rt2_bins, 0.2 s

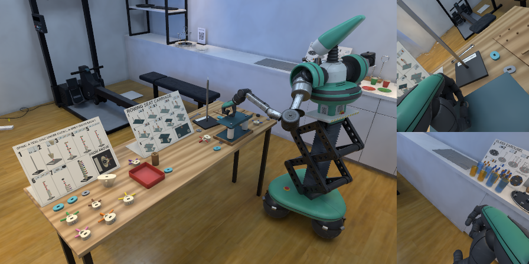R 546 -363 169, 27 22 -94, 64 -77 1, 34, tips 16 13 110, 15 80 110, 6 44 74, -10 40 66, -21 39 60. L 333 532 125, -1 0 -100, -92 -38 0, 3, tips 17 -34 106, 18 -59 108, 6 -43 74, -10 -40 66, -21 -39 59. Base. Camera -1009 1512 940, 76 -43 -49, -49 -87 1

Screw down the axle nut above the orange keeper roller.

0 128 128 128 128 128 128 165 128 128 128 128 128 128 128 128 128 128 128 128 128 128 128 128 128 127 126 129 74 255 129 127 127 129 130 126 128 128 127 128 128 127 128 128 127 128 128 128
